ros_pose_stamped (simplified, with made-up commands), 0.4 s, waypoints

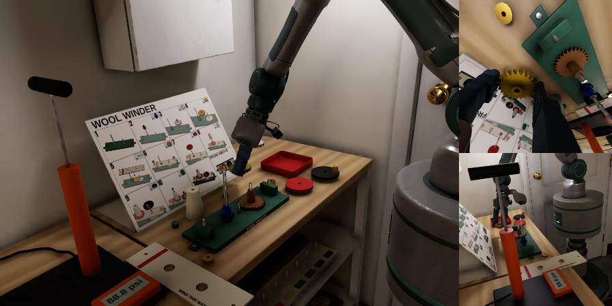R 544 180 79, 17 33 -93, -60 78 17, 63. Base. Camera -129 870 517, 66 -65 -37, -71 -70 -6
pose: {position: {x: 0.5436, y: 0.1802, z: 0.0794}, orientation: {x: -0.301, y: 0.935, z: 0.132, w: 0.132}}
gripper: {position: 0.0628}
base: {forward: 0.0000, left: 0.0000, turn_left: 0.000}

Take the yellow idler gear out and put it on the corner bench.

pose: {position: {x: 0.5595, y: 0.1682, z: 0.0276}, orientation: {x: -0.206, y: 0.961, z: 0.115, w: 0.146}}
gripper: {position: 0.0510}
base: {forward: 0.0002, left: 0.0000, turn_left: 0.000}
